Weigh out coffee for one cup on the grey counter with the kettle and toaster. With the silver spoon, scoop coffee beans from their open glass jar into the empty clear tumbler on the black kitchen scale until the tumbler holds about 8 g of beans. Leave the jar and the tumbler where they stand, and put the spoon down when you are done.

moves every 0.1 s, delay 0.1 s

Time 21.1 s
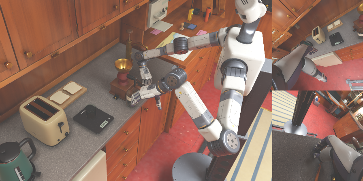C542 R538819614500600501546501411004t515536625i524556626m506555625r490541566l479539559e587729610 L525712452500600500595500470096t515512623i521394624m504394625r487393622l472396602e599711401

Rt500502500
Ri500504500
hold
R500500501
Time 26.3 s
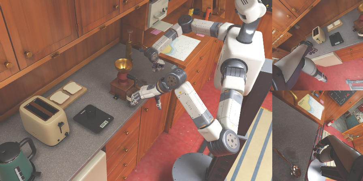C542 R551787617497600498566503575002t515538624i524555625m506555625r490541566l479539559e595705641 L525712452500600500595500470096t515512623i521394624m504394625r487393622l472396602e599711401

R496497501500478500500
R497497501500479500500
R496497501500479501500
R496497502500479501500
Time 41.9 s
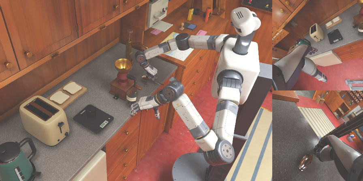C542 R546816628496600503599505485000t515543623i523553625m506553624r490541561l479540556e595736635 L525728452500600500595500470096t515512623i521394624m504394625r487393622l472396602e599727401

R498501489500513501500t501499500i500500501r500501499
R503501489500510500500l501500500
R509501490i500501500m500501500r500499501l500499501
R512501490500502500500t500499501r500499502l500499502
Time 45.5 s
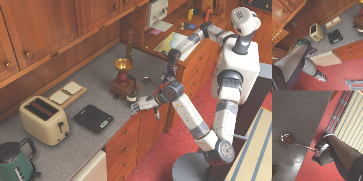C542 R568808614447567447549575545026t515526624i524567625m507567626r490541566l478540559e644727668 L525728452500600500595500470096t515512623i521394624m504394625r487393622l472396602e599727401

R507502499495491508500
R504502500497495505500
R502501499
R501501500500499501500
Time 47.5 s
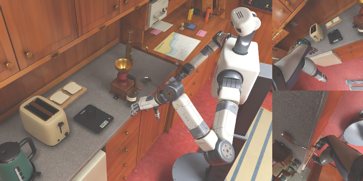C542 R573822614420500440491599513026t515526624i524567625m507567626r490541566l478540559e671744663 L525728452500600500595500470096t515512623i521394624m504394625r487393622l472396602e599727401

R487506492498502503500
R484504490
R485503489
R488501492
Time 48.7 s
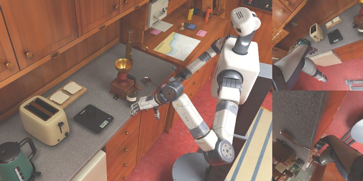C542 R565824609418494443486598510025t515527624i524567625m507567626r490541566l478540559e668754657 L525728452500600500595500470096t515512623i521394624m504394625r487393622l472396602e599727401

Rt500504500i500496500m500495500
Rt500504500i500496500m500495500
Rt500504500i500496500m500495500
Rt500504500i500495500m500495500
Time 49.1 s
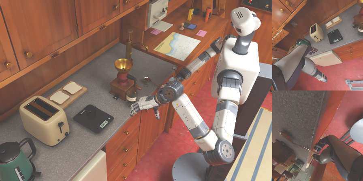C542 R565825609418495443487599510012t515533624i524561625m507559625r490541566l478540559e668753658 L525728452500600500595500470096t515512623i521394624m504394625r487393622l472396602e599727401

Rt500504500i500495500m500495500
Rt499500500i500495500m500495500
Rt500499500i500495500m500496500
Ri500495500
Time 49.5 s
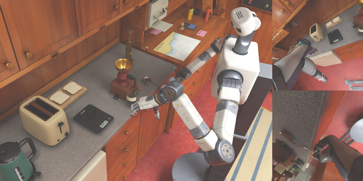C542 R565824609418495443487599510004t515535625i524556625m507553625r490541566l478540559e668753658 L525728452500600500595500470096t515512623i521394624m504394625r487393622l472396602e599727401

Rt500505499i500499499
Rt501510498i499498499m499497499r500500498l501500499
Rt501513496i499498498m499496497r500500497l501500497
Rm499495497
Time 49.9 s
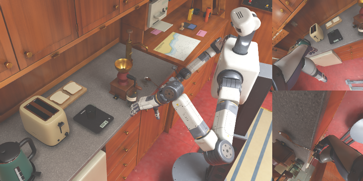C542 R565824609418495443487599510000t515536625i524552625m507551625r490541566l478540559e668753658 L525728452500600500595500470096t515512623i521394624m504394625r487393622l472396602e599727401

Ri499497499r500500497
Rt501510497r500500497l500500498
Rl500500498
Rr500500497l500501498
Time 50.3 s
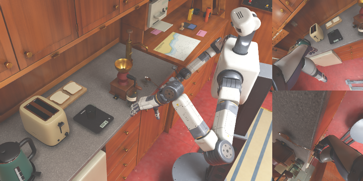C542 R565824609418495443487599510000t515538624i523551624m506551625r490540562l479540556e668753658 L525728452500600500595500470096t515512623i521394624m504394625r487393622l472396602e599727401

R500498501i500498499l501501498 L500498500
R500491501r500501497l500501498e499490501 L500491500e500491500
R500482500e499481501 L500482500e500482500
R499475500r500501498l500500498e499475500 L500475500e500475500
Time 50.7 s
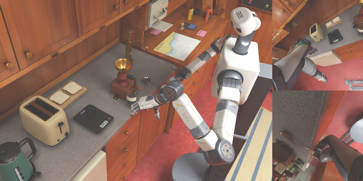C542 R565823609418495443487599510000t515538624i523552625m506551625r490541559l479541553e668752658 L525727452500600500595500470096t515512623i521394624m504394625r487393622l472396602e599726401

R500476499e499476500 L500476500e500476500
R500479500t500509497i499495498m500496498r500501498l500501498e499479499 L500480500e500479500
R500487500e499487499 L500488500
hold
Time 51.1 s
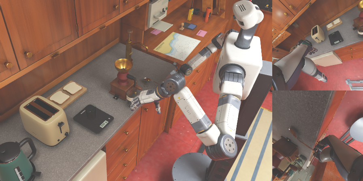C542 R565814609418495443487599510000t516538624i524553625m506549624r490541557l478541551e668743658 L525718452500600500595500470096t515512623i521394624m504394625r487393622l472396602e599717401

hold
hold
hold
Rt498509497i498494498m500498499r499501500
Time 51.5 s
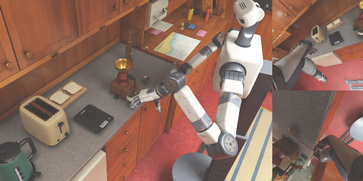C542 R565813609418495443487599510000t516538624i524553625m506549624r490542556l478542551e667741658 L525717452500600500595500470096t515512623i521394624m504394625r487393622l472396602e599716401

hold
hold
hold
hold
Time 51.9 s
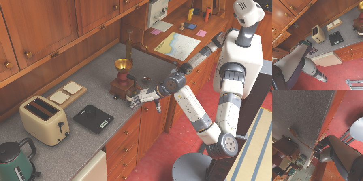C542 R565813609418495443487599510000t516538624i523553625m507549624r490543556l478542551e668741658 L525717452500600500595500470096t515512623i521394624m504394625r487393622l472396602e599716401

R498488502494501504500e493489508
R496476504488502508500e489481513
R495467508484503510500e489479513
R496467507483503510500
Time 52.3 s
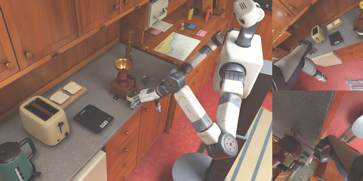C542 R564809609418487445483598503000t516538624i523553625m507549624r490543556l478542551e665738660 L525717452500600500595500470096t515512623i521394624m504394625r487393622l472396602e599716401

R496467506482503510500
R495467504483503510500
R494468503484504510500
R492470499486506509500
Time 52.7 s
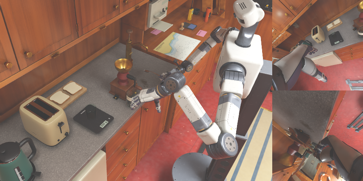C542 R562795612419465454470594482000t516538624i523553625m507550624r490543556l478542551e664733663 L525717452500600500595500470096t515512623i521394624m504394625r487393622l472396602e599716401

R489474492488509507500
R486477486491512505500
R485480479494514502500
R485483475496515499500t497509497m499498500
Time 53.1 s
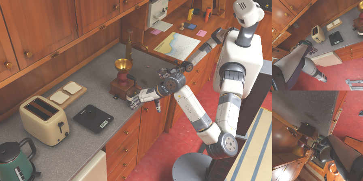C542 R558784611418451470459586471000t516538624i523553625m507550625r490543556l478542551e666737661 L525717452500600500595500470096t515512623i521394624m504394625r487393622l472396602e599716401

R488483473497515497500e512534475
R491482473498513495500e501524482
R492481473498511494500t498508498m500498499e488513491
R493477469498511491500t498506498i500496498l500500501e475508496
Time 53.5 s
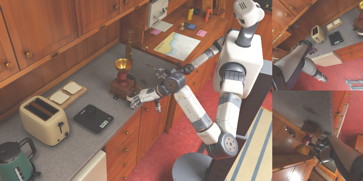C542 R553777602413452488456586475000t514538624i523553625m506550626r490543556l478542551e669748653 L525717452500600500595500470096t515512623i521394624m504394625r487393622l472396602e599716401

R494470463497512489500
R496465456497512486500r500500501
R498464453497511484500t499506498i499496499
R499465456497510485500t499507498 L500500499
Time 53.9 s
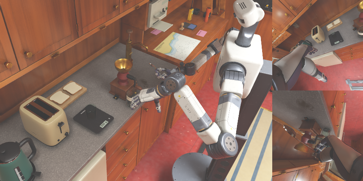C542 R551767589407464504464591478000t514538624i524552624m506550626r490543556l478542551e658753650 L525717453500600500595500470096t515512623i521394624m504394625r487393622l472396602e599716401

R499469462498509487500t499508498
R499477472498507490500t499509497i499495498r500500499
R499484481499505493500i499494498
R499491490499503496500t499506498i499495498
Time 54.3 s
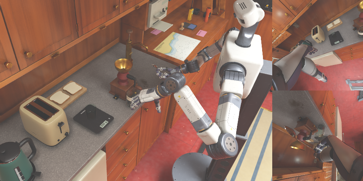C542 R550755574403481515478595478000t514538625i524552625m506550626r490543557l478542551e640762636 L525717452500600500595500470096t515512623i521394624m504394625r487393622l472396602e599716401

Ri499496498m500498499
hold
Rr500500501
hold
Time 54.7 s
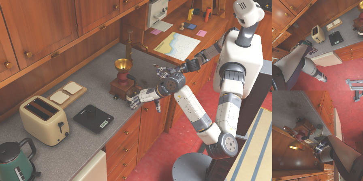C542 R550753572403485518481596478000t514538624i524552625m506550626r490543556l478542551e636764632 L525717452500600500595500470096t515512623i521394624m504394625r487393622l472396602e599716401

B500501500
B502507500
B505517500
Rt499507498 B509529500
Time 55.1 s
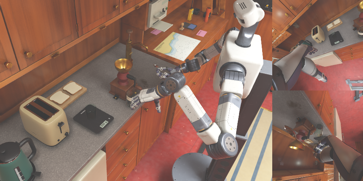C542 R550753571403485518481595477000t514538624i524552625m506550626r490543557l478542552e635764631 L525717452500600500595500470096t515512623i521394624m504394625r487393622l472396602e599716400

Rt500508497i498495498m500497498r500500499 B512540500
Rt500509497i498494498 B514550500
B515556500
Rr500501499 B517561500
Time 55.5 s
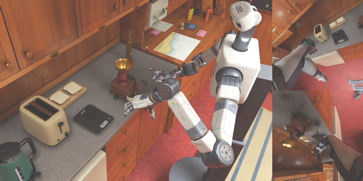C542 R541753558403485518481595477000t515538624i523553625m507550625r490542557l478542551e626764618 L516717439500600500595500470096t515512623i521394624m504394625r487393622l472396602e590716387

Rt499508497m499498499l501500499 B519564500
Rt499506498i499495498m499499499l501500500 B519565500
B519565500
Rr500499501 B518562500
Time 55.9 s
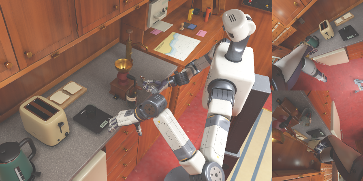C542 R526753535403485518481595477000t515538624i523552625m506550625r490543556l478542551e611764595 L501717415500600500595500470096t515512623i521394624m504394625r487393622l472396602e575716364

B516558500
B515551500
B513542500
B509533500
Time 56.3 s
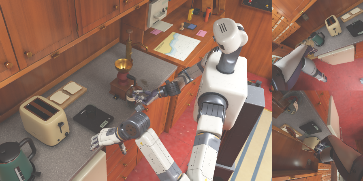C542 R511753513403485518481596478000t515538624i523552625m506550625r490542557l478542551e597764574 L486717393500600501595500470096t515512623i521394624m504394625r487393622l472396602e561716342

B506522500
B503511500
hold
hold
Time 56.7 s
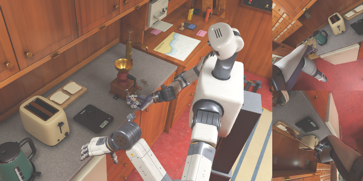C542 R505754504403485518481596478000t515538624i523552625m506550625r490542557l478542551e591764564 L480717384500600500595500470096t515512623i521394624m504394625r487393622l472396602e555716333

hold
hold
Rt500507498m500498500
Rt500508498i499494498r500501499
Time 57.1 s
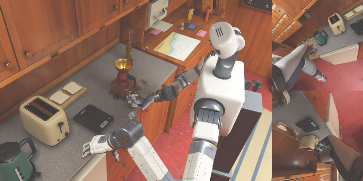C542 R506753505403485518481595477000t515538624i523552625m506550625r490542557l478542551e592764565 L481717386500600500595500470096t515512623i521394624m504394625r487393622l472396602e555716334

Rt500509497m500497499
hold
Rt499507498i499495498m500498499
hold
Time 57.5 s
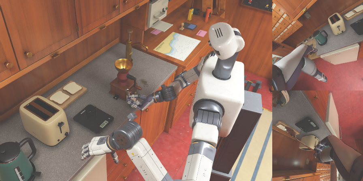C542 R506753504403485518481596478000t515538624i523552625m506550625r490543556l478542551e591764565 L481717385500600500595500470096t515512623i521394624m504394625r487393622l472396602e555716333

Rt499508497i499494497
R499498502498500500500t500509497
R496492511491500500500
R493485520483500499500
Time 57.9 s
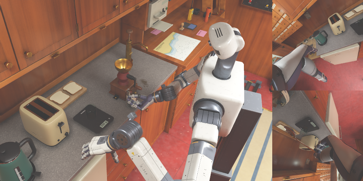C542 R505753505403485518481595477000t515538624i524552624m506550625r490543556l478542551e592764565 L481717385500600500595500470096t515512623i521394624m504394625r487393622l472396602e555716333

R491482526479500499500
R492482527479500499500l500500499
R493484527479500499500
R495487528479500499500
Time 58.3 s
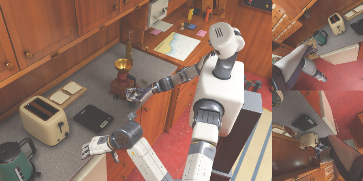C542 R503748513403491521482587455000t515538624i524552624m506550625r490543556l478542551e595759573 L481717385500600500595500470096t515512623i521394624m504394625r487393622l472396602e555716333

R498491529479500499500
R501493531479500499500
R503496533479500499500
R504498534479500499500e538474524
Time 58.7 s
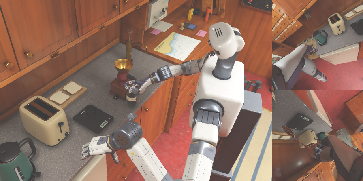C542 R501744524403499523483571432000t515538624i524552624m506550625r490543556l478542551e604751583 L481717385500600500595500470096t515512623i521394624m504394625r487393622l472396602e555716333

R506501534479500499500e540471522
R508503534479500499500e541466521
R511507535479500499500e541460520
R512509534479500499500
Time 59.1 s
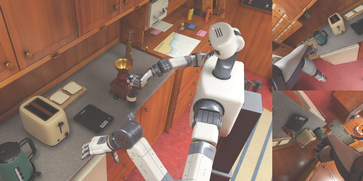C542 R503744537403507522484550415000t515538624i524551624m506550625r490543556l478542550e619739592 L481717385500600500595500470096t515512623i521394624m504394625r487393622l472396602e555716333

R512509531481500499500
R510507526484500500500m500496498
R507506518489500500500
R504503512493500500500
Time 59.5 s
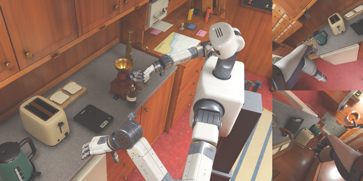C542 R508748549403514519485527405000t514538624i524551624m506551626r490543556l478542550e630723599 L481717385500600500595500470096t515512623i521394624m504394625r487393622l472396602e555716333

R501501506
R500500502499500500500
hold
hold
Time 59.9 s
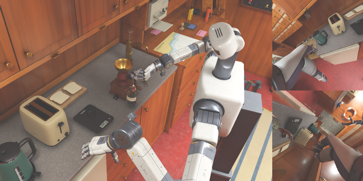C542 R509749552403515518485521403000t514538624i524551624m507550626r490543556l478542550e631716600 L481717385500600500595500470096t515512623i521394624m504394625r487393622l472396602e555716333

R500507499500498501500
R499515500500496503500
R499520502500494504500
R500525502500495503500
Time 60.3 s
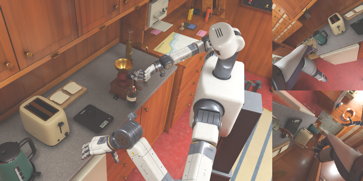C542 R509751552402514516487520403000t514538624i524551624m507550625r490543556l478542550e629714601 L481717385500600500595500470096t515512623i521394624m504394625r487393622l472396602e555716333

R501533500499496502500
R501539498t501509497
R501540498499499500500
R500536498499500500500
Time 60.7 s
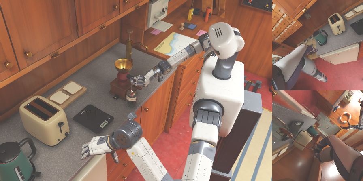C542 R509762552401511511491519402000t515538624i524551624m507550625r490543556l478542550e625715602 L481717385500600500595500470096t515512623i521394624m504394625r487393622l472396602e555716333

R500531499
R500525500
R500519500
R500514499e495505499
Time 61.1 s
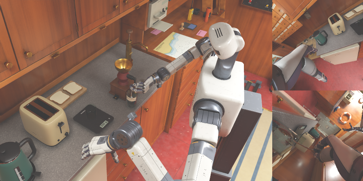C542 R509775552401510511491518402000t515538624i524551624m507550626r490543556l478542550e623722600 L481717385500600500595500470096t515512623i521394624m504394625r487393622l472396602e555716333

R500509500
R500505500
hold
hold
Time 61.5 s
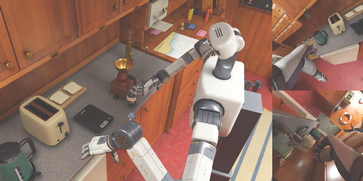C542 R509779552401510511491518402000t515538624i523551624m507550626r490543556l478542550e621724599 L481717385500600500595500470096t515512623i521394624m504394625r487393622l472396602e555716333

hold
hold
hold
hold
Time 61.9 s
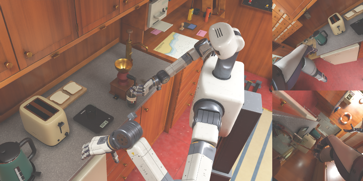C542 R509779552401511511491518402000t515538624i523551624m507550626r490543556l478542550e621724599 L481717385500600500595500470096t515512623i521394624m504394625r487393622l472396602e555716333

R500501500
R500502500t502509497m499495497
R500503500
R500503500
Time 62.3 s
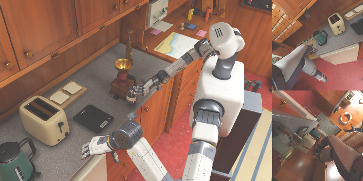C542 R509779552401511511491518402000t515538624i523551624m507550625r490543556l478542550e621724599 L481717385500600500595500470096t515512623i521394624m504394625r487393622l472396602e555716333

R500503500
R500503500
hold
R500502500
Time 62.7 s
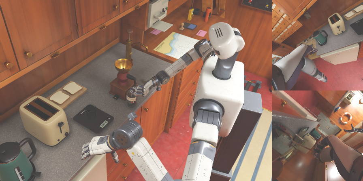C542 R509780552401511511491518402000t515538624i523551624m507550625r490543556l478542550e621725599 L481717385500600500595500470096t515512623i521394624m504394625r487393622l472396602e555716333

R500503500
R500503500
R500503500
R500500500
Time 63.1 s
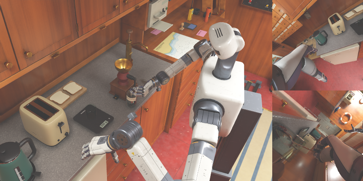C542 R509781552401510511491518402000t515538624i523551624m507550625r490543556l478542550e621725599 L481717385500600500595500470096t515512623i521394624m504394625r487393622l472396602e555716333

hold
Ri499497499
hold
hold
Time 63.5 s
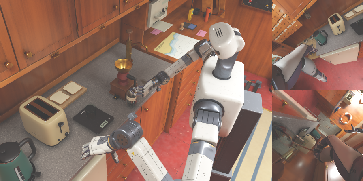C542 R509781552401511511491518402000t515538624i523550624m506550625r490543556l478542550e621725599 L481717385500600500595500470096t515512623i521394624m504394625r487393622l472396602e555716333

hold
hold
hold
hold
